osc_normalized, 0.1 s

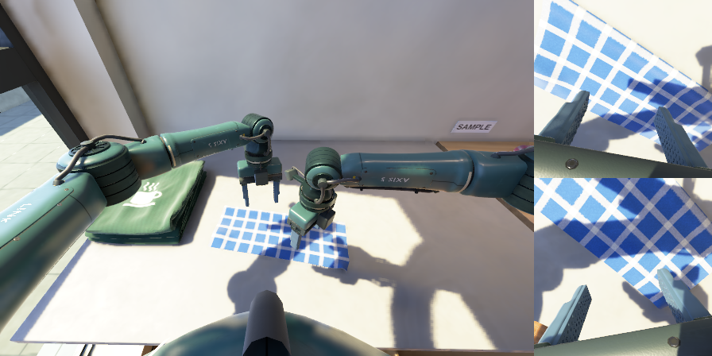R 402 -98 903, 2 1 -100, 69 -72 1, 74. L 512 15 906, -17 -4 -98, 16 -99 1, 72. Base. Head 0 41. Camera 113 0 1339, 75 0 -66, 0 -100 0

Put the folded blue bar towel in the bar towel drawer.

[0.005, 0.025, -0.019, -0.009, -0.007, -0.099, -0.34, 0.002, -0.024, -0.017, -0.013, -0.012, -0.042, -0.32, 0.000, 0.000, 0.000, 0.000, 0.000]
